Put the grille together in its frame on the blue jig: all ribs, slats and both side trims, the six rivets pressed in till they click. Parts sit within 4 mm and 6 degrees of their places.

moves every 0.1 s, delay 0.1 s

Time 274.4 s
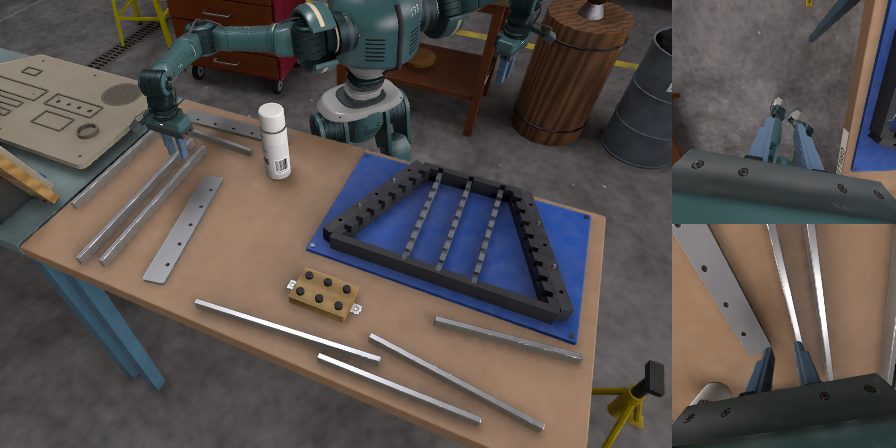C549 R390710496501600500408501539028e406665570 L619686548500600501436500423028e658640612

R453500525e501498506
R454500524e500497502
R454500524e499495499
R454502524e499494497
R455506524e497497491
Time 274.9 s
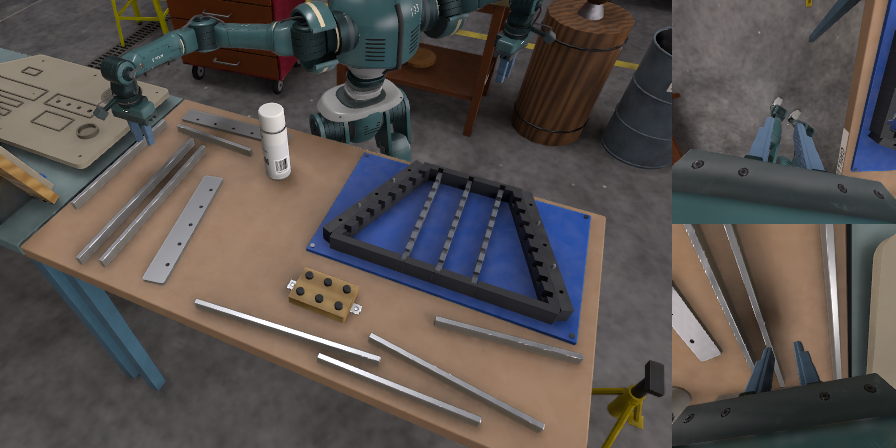C549 R364710510501600500408501539028e406664571 L619686548500600501436500423028e658640612

R461515520e497503488
R469524516
R481526509
R492522503
R498513500501500500500
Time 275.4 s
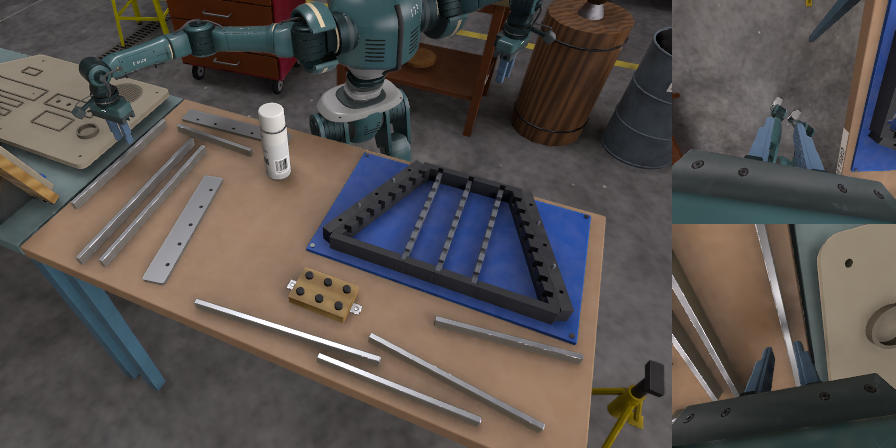C549 R347721518500600499408501539028e406667566 L619686548500600501436500423028e658640612

hold
hold
hold
hold
R500506500
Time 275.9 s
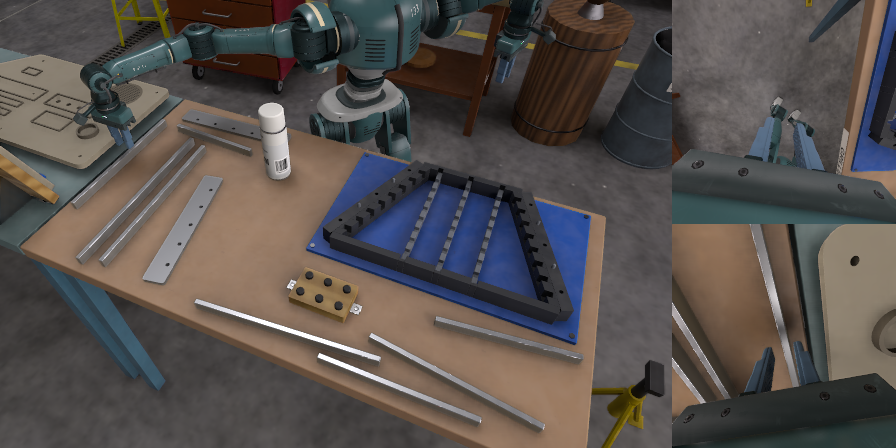C549 R347723518500600500408500539028e405667565 L619686548500600501436500423028e658640612

R500514500
R500519500
R500520500
R500518500
R500514500
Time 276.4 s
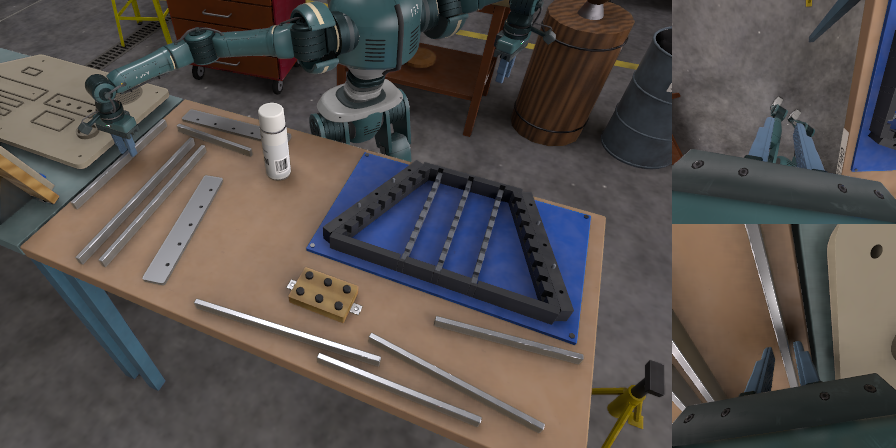C549 R347732518501600500408500539028e406671565 L619686548500600501436500423028e658640612

R500508500
hold
hold
R500500500500500500472
hold
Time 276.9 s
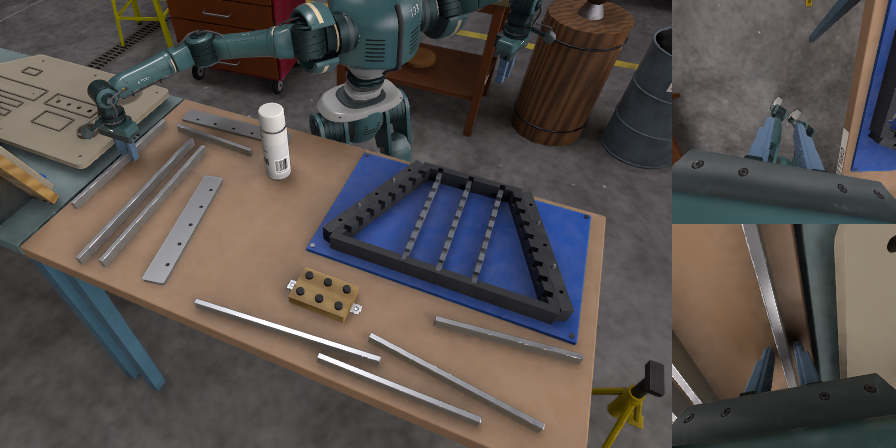C549 R347734518500600500408500539022e406672564 L619686548500600501436500423028e658640612

hold
hold
hold
hold
R500488500e501497503
R501475500e500494504
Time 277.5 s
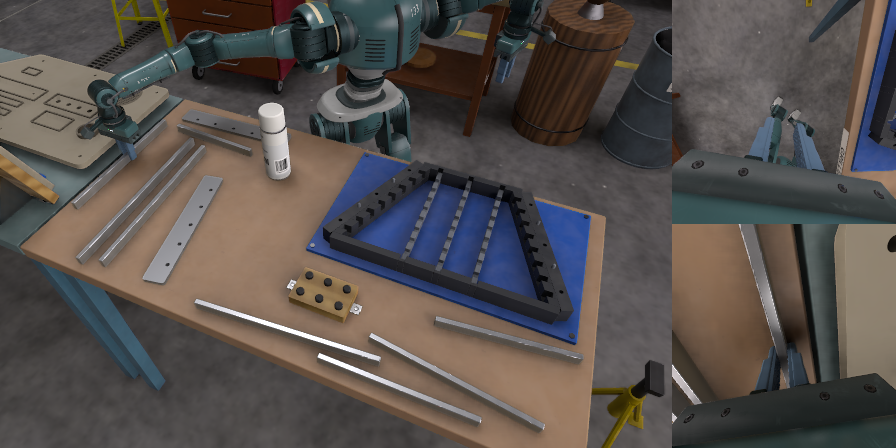C549 R347734518501600500408500539011e406671565 L619686548500600501436500423028e658640612

R503464499500499500500e499486505
R507457495500498500500e499482505
R518458488500496500500
R528466480500494500500
R537479474500492500500
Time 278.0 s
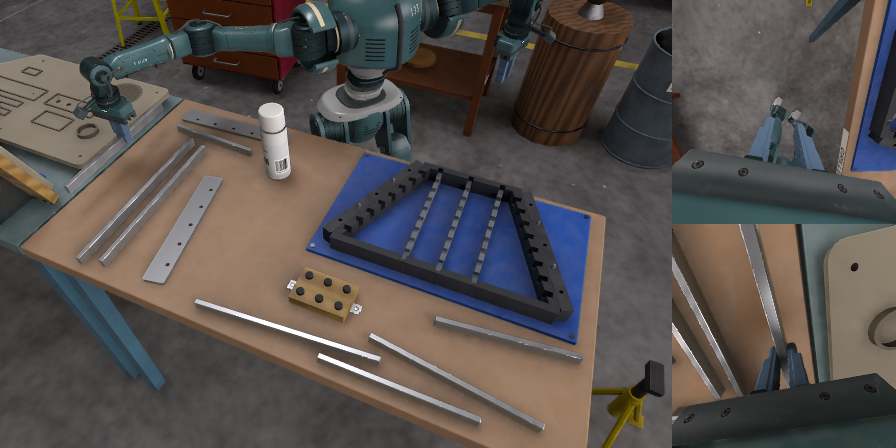C549 R353713515500600500406500535011e406663568 L619686548500600501436500423028e658640612

R542491471500491499500
R544497470500490499500e499502497
R545500469500490499500e499504494
R544500468500490500500e498503489
R544500469500490500500e498502487
